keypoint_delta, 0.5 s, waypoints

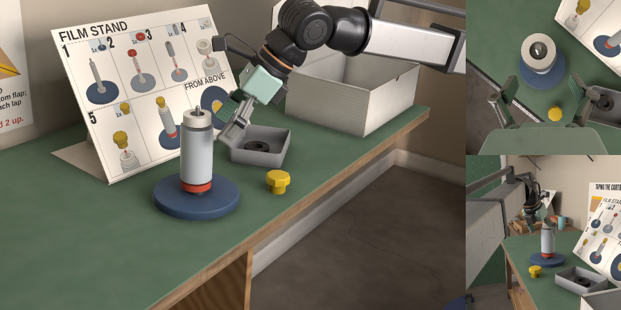R -3 386 921, -56 83 -3, -5 0 100, 90. Camera 522, 2 43 90, 100 -4 0

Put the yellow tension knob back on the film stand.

R536527531634541527629541487
